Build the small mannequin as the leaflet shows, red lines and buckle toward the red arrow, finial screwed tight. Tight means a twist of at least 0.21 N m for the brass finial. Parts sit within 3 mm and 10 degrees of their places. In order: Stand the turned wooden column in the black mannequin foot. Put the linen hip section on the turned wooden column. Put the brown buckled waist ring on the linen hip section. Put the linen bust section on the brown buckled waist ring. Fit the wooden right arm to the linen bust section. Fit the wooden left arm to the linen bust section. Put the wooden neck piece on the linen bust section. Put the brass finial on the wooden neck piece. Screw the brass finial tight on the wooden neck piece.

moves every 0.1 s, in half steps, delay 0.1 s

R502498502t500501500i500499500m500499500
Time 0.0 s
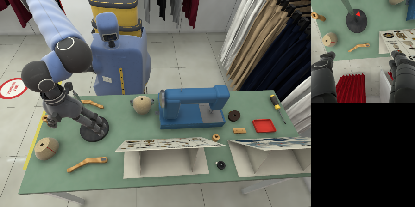C555 R429646325500600500600500491152t500408677i515590678m485590678e388583430

R496502506t500509500i500491500m500491500
R485508513t500512500i500488500m500488500e460494506
R473512521t500511499i500489499m500489499e441490515
R467516528t500508499i500490499m500490499e427492514
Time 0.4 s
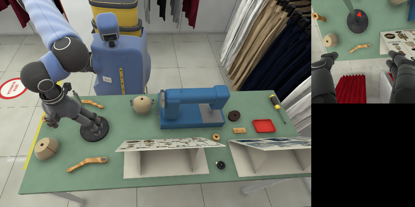C555 R426647327500600501600500491139t500418677i515580679m485580679e384582431

R460522530t500507500i500489500m500489500
R452526533t500506500i500488500m500488500
R446528537t500506500i500488500m500488500
R442530541t500507500i500488500m500488500
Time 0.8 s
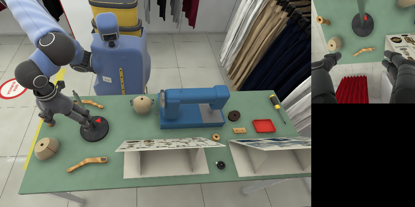C555 R416653333500600500600500491116t500427677i515566678m485566678e365581434

R438534543t500508500i500488500m500488500
R436534543t500508500i500488500m500488500e407510521
R434536546t500509500i500488500m500488500e411512527
R436534545t500509500i500488500m500488500
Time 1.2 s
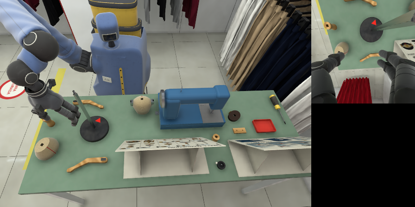C555 R402661343501600500600499491093t500436677i515552678m485552678e343583438

R436534545498496500500t500510500i500488500m500488500
R434534546494488500500t500510500i500490500m500490500
R434534547488482501500t500510500i500495500m500495500e401526551
R434534547484476501500t500512500i500497500m500497500e395532562
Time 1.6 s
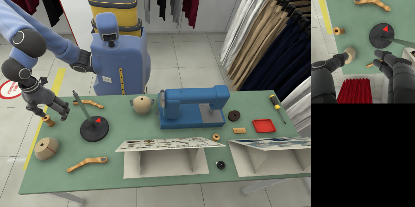C555 R387670353501600496600499498068t500448677i515539678m485539678e322587446

R436534547482472499500t500512500e389542564
R434536546480468497500t500503500i500496500m500496500
R438532543480470497500t500510498i500490498m500490498
R446528541482472495500t500504499i500497499m500497499
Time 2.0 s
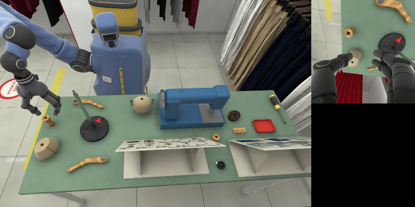C555 R372678362505598482598499520055t500459677i515536678m485536678e297597461

R450526537484472495500t500512498i500494499m500494499e394582546
R450526535486474495500t500499501i500505501m500505501e394596534
R450528535486476495500t500497501i500505501m500505501e393610528
R454530532488478495500e399620517
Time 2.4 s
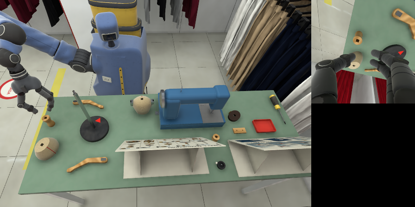C555 R361685370514595471592499540044t500466676i515532677m485532677e273614471

R460532530490480495500e410624503
R467534522492484496500e426614496
R475532515494486496500e444598495
R486530509496490498500e462570498
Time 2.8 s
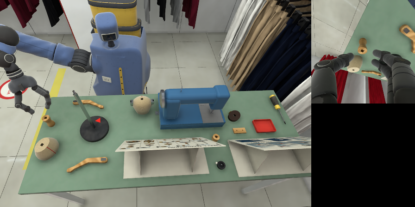C555 R352692376522591466585499553051t500462676i515536678m485536678e254640474

R494528502498494498500e474552493
R502522498498496500500e481540487
R504518496e489528487
R504508498e494518492
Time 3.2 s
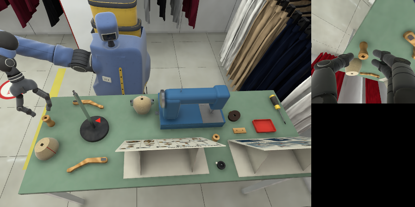C555 R350699376525590465582499557051t500462676i515536678m485536678e248652472

R504500500
hold
hold
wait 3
R504494502
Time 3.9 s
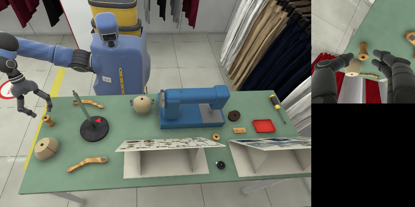C555 R351699375525590465582499557051t500462676i515536678m485536678e248653470

hold
hold
hold
R506516494
